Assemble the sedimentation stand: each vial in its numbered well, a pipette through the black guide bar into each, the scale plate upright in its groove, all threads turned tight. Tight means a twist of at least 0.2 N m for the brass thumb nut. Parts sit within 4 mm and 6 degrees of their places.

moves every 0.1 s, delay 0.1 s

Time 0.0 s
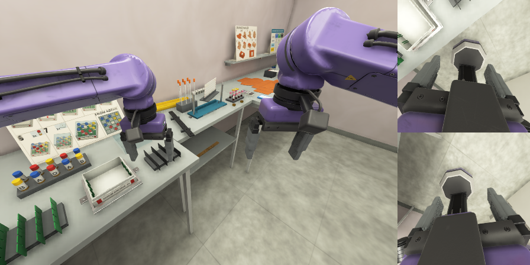C535 R539560317500600500600500498094e602529266 L464575329500600500600500498094e401526274 E501535

hold
R500498500 L500498500
R500494500e500495500 L500494500e500494500
R500488500e500488500 L500488500e500488500
R500481500e500481500 L500481500e500481500
R500475500e500475500 L500475499e500475500
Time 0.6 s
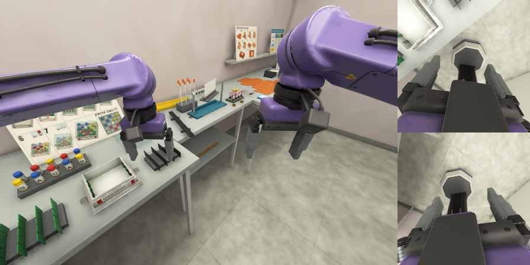C535 R539560317500600500600500498094e602528266 L464575329500600500600500498094e401526274 E501535

R500468500e499470499 L500468499e501471499
R500465500e498468499 L500465500e501469499
R500467499e499469499 L500466500e501469499
R500469499e499470499 L500469500e501470500
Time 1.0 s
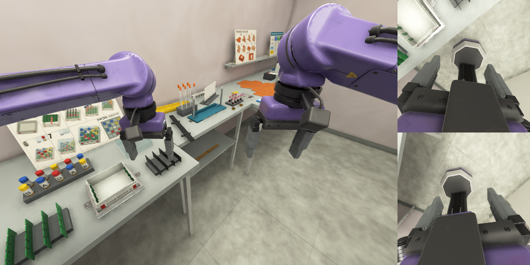C535 R539559317500600500600500498094e601527266 L464574329500600500600500498094e401525274 E501535

R500470500e500471499 L500470500e500471499
R500472500e500471500 L500472500e500471500
R500471500e500471500 L500471500e500471500
R500471500e500471500 L500471500e500471500
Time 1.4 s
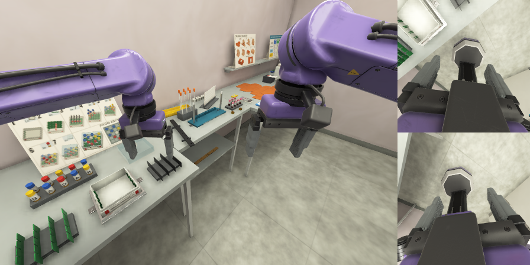C535 R539559317500600500600500498094e601528266 L464573329500600500600500498094e401526274 E501535

R500471500e500471500 L500471500e500471500
R500471500e500471500 L500471500e500471500
R500471500e500471500 L500471500e500471500
R500472500e501472500 L500472500e500471500
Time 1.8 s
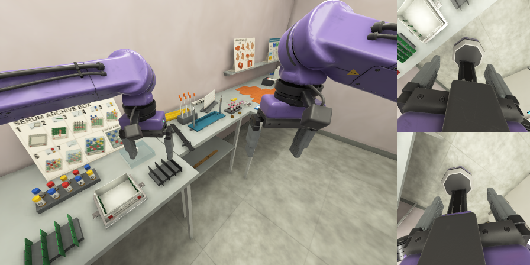C535 R539559317500600500600500498094e601527266 L464573329500600500600500498094e402525274 E501535

R500471500e500471500 L500471500e500471500
R500471500e500471500 L500472500e500471500
R500471500e500471500 L500471500e500471500
R500471499e500471500 L500471500e500471500
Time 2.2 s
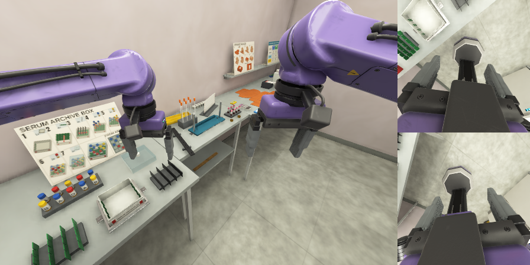C535 R539559317500600500600500498094e601527266 L464573329500600500600500498094e402525274 E501535

R500471499e500471500 L500471500e500471500
R500472500e501472500 L500472500e499472500
R500475500e502473501 L500475500e498473501
R500481500e503477502 L500481499e498477502
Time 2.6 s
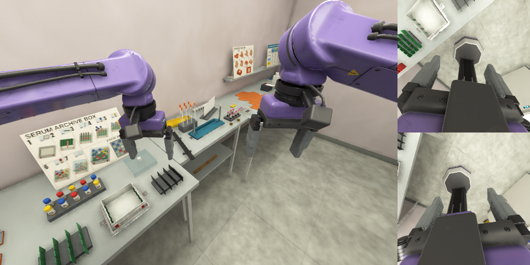C535 R539559317500600500600500498094e601527266 L464573329500600500600500498094e401525274 E501535

R500488500 L500488500
hold
hold
hold
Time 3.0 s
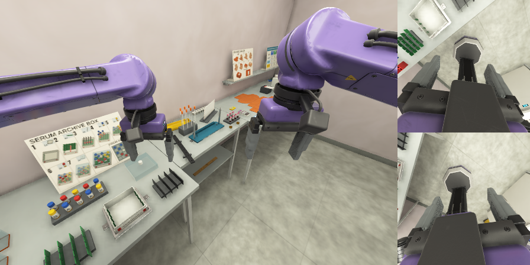C535 R539561317500600500600500498094e602529266 L464575329500600500600500498094e401527274 E501535

hold
B501500497
B505500492
B510500483
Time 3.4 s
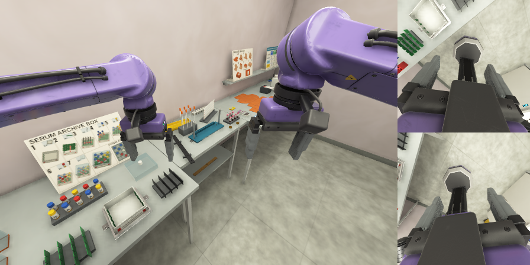C535 R539560317500600500600500498094e602529267 L464575329500600500600500498094e401527275 E501535

B515500474
B520499466
R502501502 L502500502 B524499459
L502500501 B528499452
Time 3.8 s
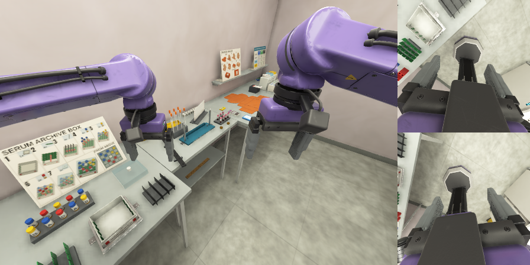C535 R540560317500600500600500498094e602529266 L464575329500600500600500498094e401526274 E501535

B532498446
B536498439
B540498434
B543497429
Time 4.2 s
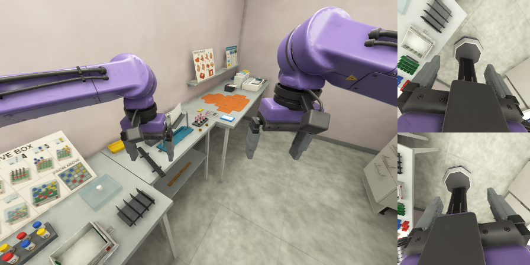C535 R540560317500600500600500498094e602529266 L464575329500600500600500498094e401526275 E501535

R501500501 B545497423
R502500500 L502500501 B547496420
B548496418
B550496416
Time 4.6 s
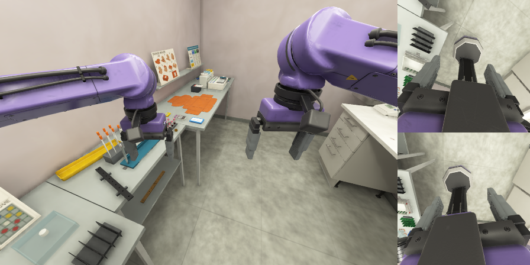C535 R540560317500600500600500498094e602529266 L464575329500600500600500498094e402526274 E501535

B551496416
B552496414
B551495413
B550495414
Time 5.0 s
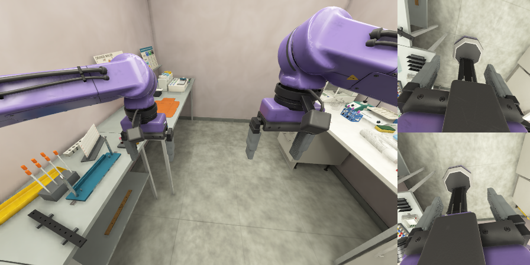C535 R540560317500600500600500498094e603529266 L465575329500600500600500498094e402526274 E501535

B549496418
B548496422
B546496424
B543496426
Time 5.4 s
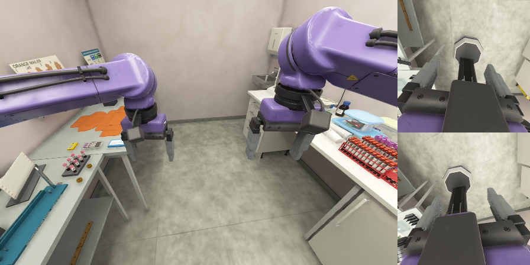C535 R540560317500600500600500498094e601529267 L464575329500600500600500498094e400526269 E501535

B541497433
B538497438
B534497444
B530498449
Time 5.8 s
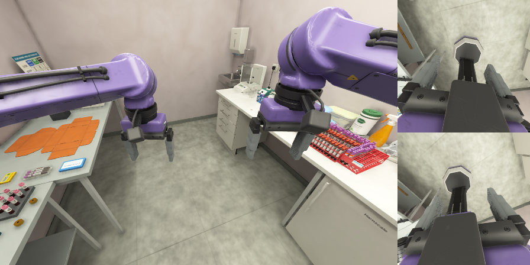C535 R540560317500600500600500498094e602529265 L464575329500600500600500498094e401526274 E501535

B526498459
R499499499 L499499498 B521498465
B517498472
B512499480
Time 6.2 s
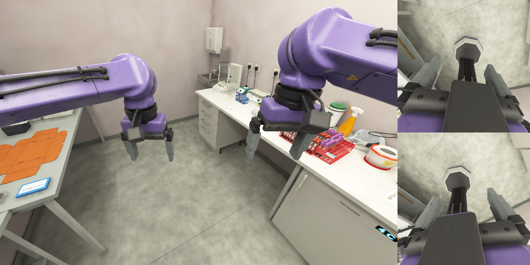C535 R540560317500600500600500498094e602529266 L464575329500600500600500498094e401526274 E501535

L499499498 B507499489
R498499499 L498499498
B502499500
R498499498 B504499505
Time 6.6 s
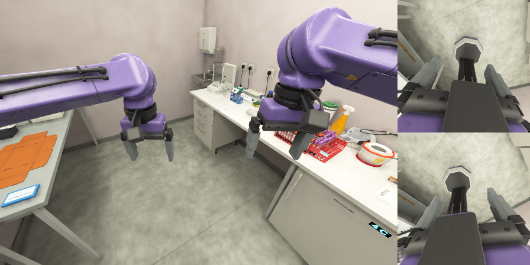C535 R539560317500600500600500498094e602529266 L464575329500600500600500498094e401526274 E501535

B507499511
B509499519
B512499526
L499501501 B515499533
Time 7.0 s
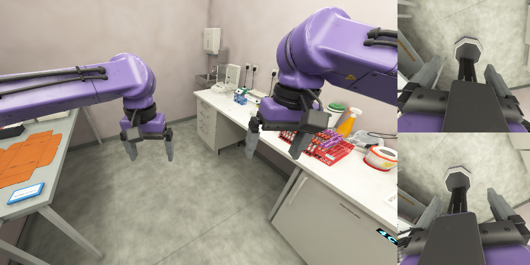C535 R539560317500600500600500498094e601529266 L464575329500600500600500498094e401526274 E501535

B518500539
L498500500 B520500546
R499500501 B522500552
B525501557
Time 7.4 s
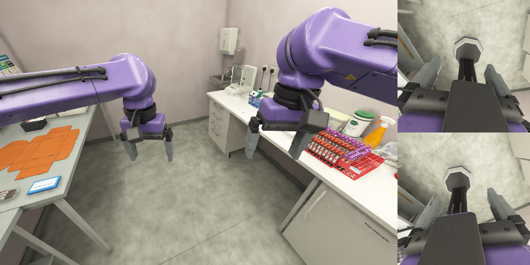C535 R539560317500600500600500498094e602529266 L464575329500600500600500498094e401526274 E501535

B528501563
L499500500 B530502569
R498500501 B531502574
B533503578
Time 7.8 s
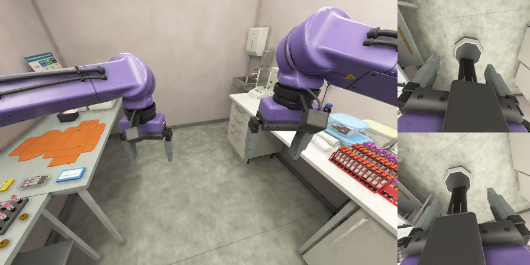C535 R539560317500600500600500498094e601529266 L464575329500600500600500498094e400526274 E501535

B536503579
B538504582
B539504584
L499501501 B540504587
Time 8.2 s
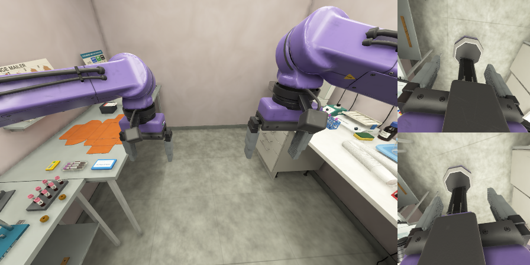C535 R539560317500600500600500498094e601529266 L464575329500600500600500498094e400526274 E501535

B542505587
B543505589
R498500500 B544505589
B545505588
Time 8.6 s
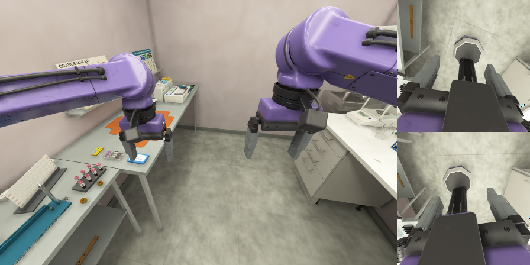C535 R539560317500600500600500498094e601529266 L464575329500600500600500498094e400526274 E501535

B546505589
B546505589
B546506590
B546506589
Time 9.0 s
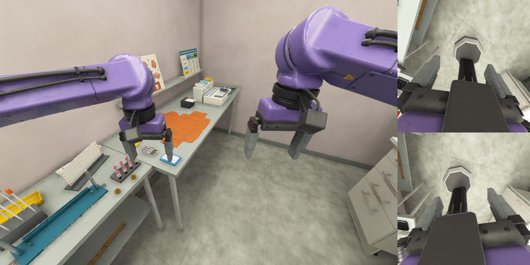C535 R539560317500600500600500498094e601529266 L463575329500600500600500498094e400526274 E501535

B546505587
B546505585
B545505587
B545505587
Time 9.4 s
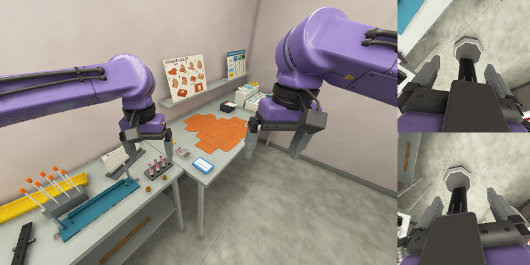C535 R539560317500600500600500498094e601529266 L463575329500600500600500498094e400526274 E501535

B544505584
B544505582
B542505581
B541505578
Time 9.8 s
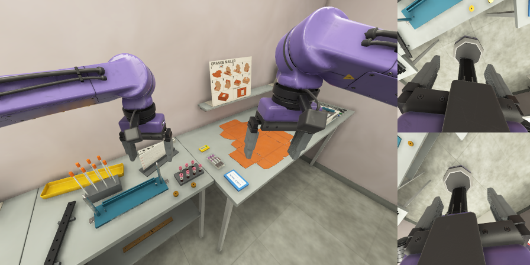C535 R539560317500600500600500498094e601529266 L464575329500600500600500498094e400526274 E501535

B540504574
B538504569
B536504567
B535504564
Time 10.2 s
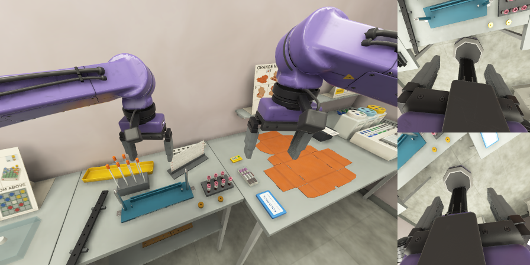C535 R539560317500600500600500498094e601529266 L464575329500600500600500498094e400526274 E501535

B534503558
R500499499 B531503553
B529502550
L501499499 B527502545
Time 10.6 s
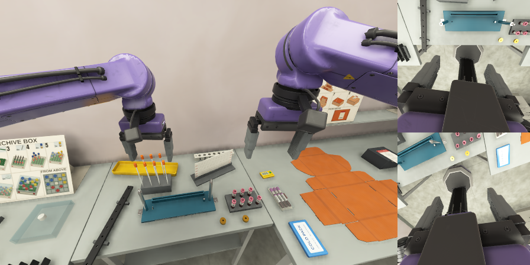C535 R539560317500600500600500498094e601529266 L464575329500600500600500498094e401526273 E501535

B525502540
B522502537
B520501533
B518501529
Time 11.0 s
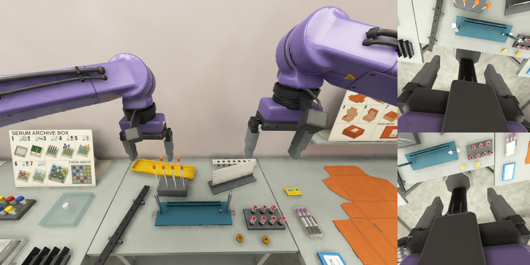C535 R539560317500600500600500498094e602529266 L464575329500600500600500498094e401526274 E501535

R501500498 B515501525
B512501522
B510501518
L501499498 B508501514
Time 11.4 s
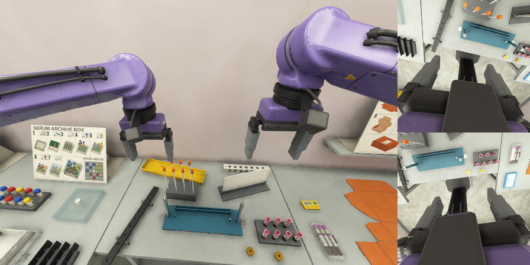C535 R539560317500600500600500498094e602529266 L464575329500600500600500498094e401526274 E501535

B505501509
hold
hold
hold
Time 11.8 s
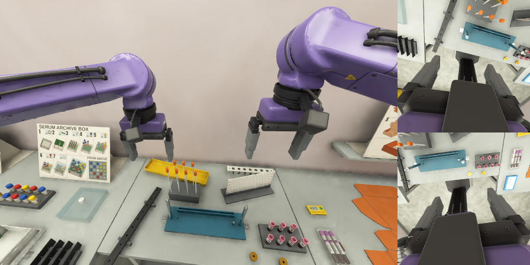C535 R539560317500600500600500498094e602529266 L464575329500600500600500498094e401526274 E501535

hold
hold
R500500501
hold
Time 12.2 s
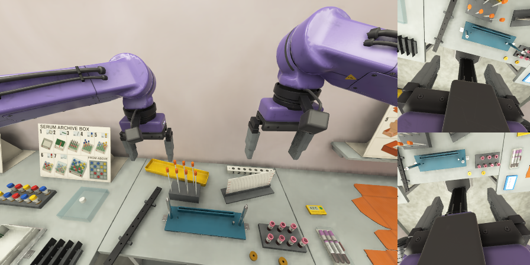C535 R539560317500600500600500498094e602529266 L464575329500600500600500498094e401526274 E501535

hold
hold
hold
hold
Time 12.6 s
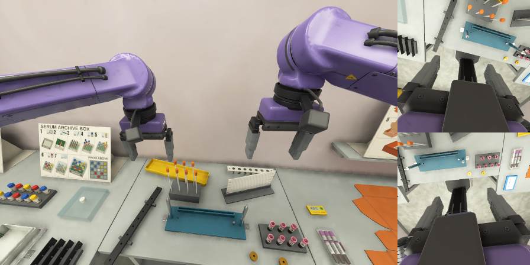C535 R539560317500600500600500498094e602529266 L464575329500600500600500498094e401526274 E501535

hold
B500500500 E499505
E495526
E489554
E485576
E485578
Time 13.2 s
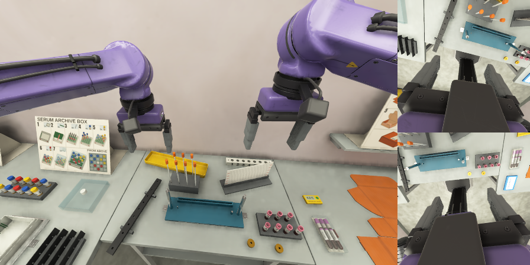C542 R537558319500600500600500500094e601527270 L462573329500600500600500500094e400524273 E500542

E489558
hold
hold
hold
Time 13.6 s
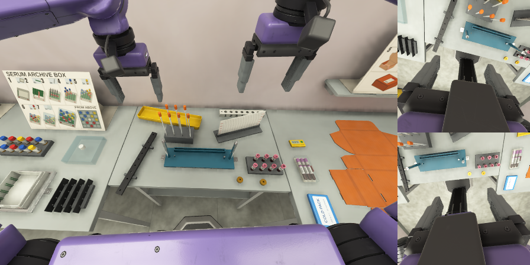C555 R533555324500600500600500505094e599523277 L457569330500600500600500505094e398521271 E497556

hold
hold
hold
R502505504500498500460
R504511510500495499460
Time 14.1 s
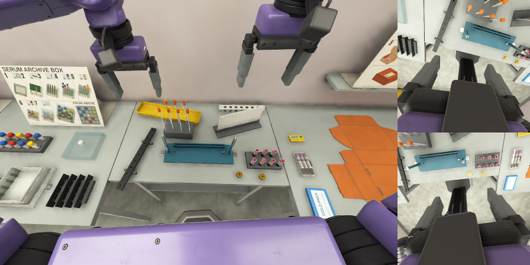C556 R533555324500600500600500505077e599523278 L457569330500600500600500505094e398521271 E497556

R508523522500489499474
R511534533500483498500
R514544543500478498500e506531530
R517551548501475498500e506536532
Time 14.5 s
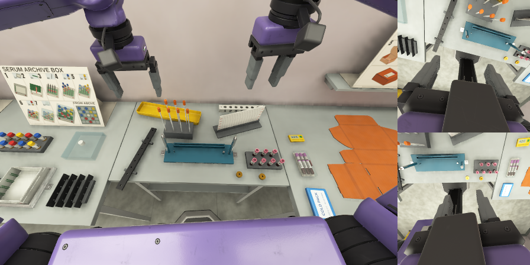C556 R536563332501600500598499520051e600528284 L457569330500600500600500505094e398521271 E497556

R518554551501474498500e506540532
R519556552502473497500e504541530
R519556553502473497500e502541528
R519556553502472497500e500543527
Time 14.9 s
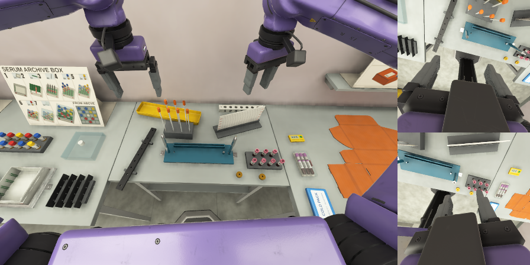C556 R541580348504600501588496547051e601541293 L457569330500600500600500505094e398521271 E497556

R518556554502473498500
R518556554503472498500
R518557554503473498500
R519556554503472498500
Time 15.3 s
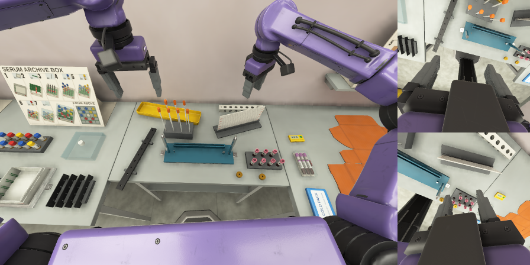C556 R547597365505600504571493570051e600553300 L457569330500600500600500505094e398521271 E497556

R518556554504472498500e488541520
R518556554504472498500
R518557554504472498500
R518557554504473499500
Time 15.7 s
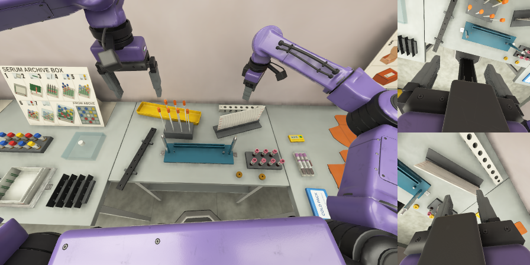C556 R552614381505600508548490587051e596565307 L457569330500600500600500505094e398521271 E497556

R517557553504474499500
R516557551504475499500
R514556544504476499500e467533514
R511553536504477499500
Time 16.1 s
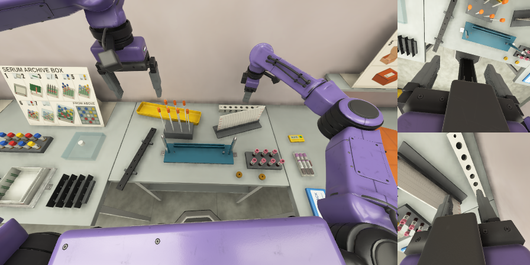C556 R557630395503599511525488596051e589572311 L457569330500600500600500505094e398521271 E497556

R507546524504480500500
R504537515503484500500
R502525507
R500515503
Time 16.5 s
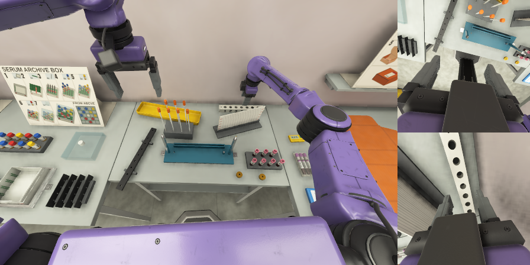C556 R559645403500599515504485599051e580582314 L457569330500600500600500505094e398521271 E497556

R500507501501498500500
hold
hold
hold
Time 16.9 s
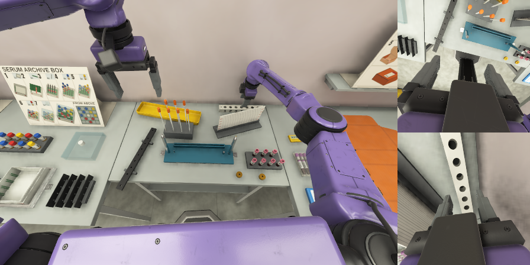C556 R559647403500599515502485599051e579582314 L457569330500600500600500505094e398521271 E497556

R501505502
R501512503
R501523504
R501532503
R501534502
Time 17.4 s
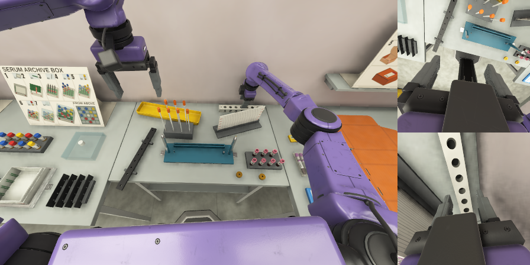C556 R560652404500599515502485599051e576585314 L457569330500600500600500505094e398521271 E497556

R500530501
R500520501
R500512500
hold
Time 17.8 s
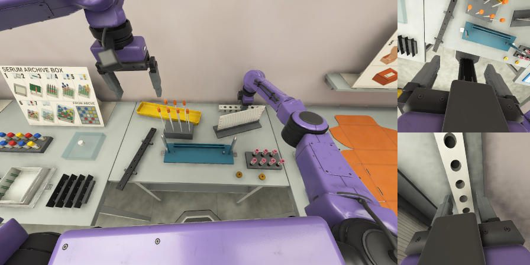C556 R560660404500599515502485599051e572588315 L457569330500600500600500505094e398521271 E497556

hold
hold
R500500500500500500476
hold
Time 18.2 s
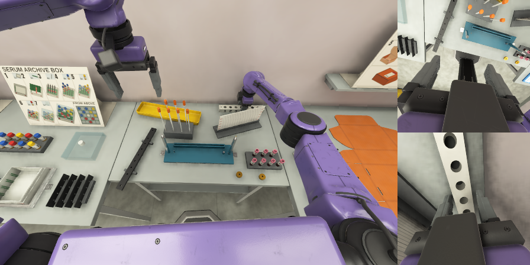C556 R560660404500599515502485599051e571588315 L457569330500600500600500505094e398521271 E497556

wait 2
R500499500
R500494500
R500485499
R499469498e519488498
